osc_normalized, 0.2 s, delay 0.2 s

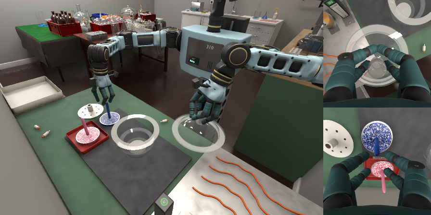R 563 -246 153, 10 1 -99, -8 100 0, 27, tips 19 -21 131, 19 22 131, -19 21 131, -19 -21 131. L 457 203 250, 34 -16 -93, -44 -90 0, 0, tips 19 6 129, 19 -6 128, -19 -20 131, -19 20 131. Base. Camera 855 392 602, -60 -53 -60, -68 73 3

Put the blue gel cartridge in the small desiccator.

[0.015, 0.001, -0.075, 0.000, 0.000, 0.000, 0.76, 0.000, 0.017, 0.000, 0.000, -0.015, 0.000, 0.000, -0.016, 0.000, 0.000, 0.016, 0.000, 0.000, 0.000, 0.000, 0.000, 0.000, 0.000, 1.00, 0.000, -0.020, -0.006, 0.000, 0.031, -0.010, 0.000, 0.032, -0.012, 0.000, -0.032, -0.011, 0.000, 0.000, 0.000]
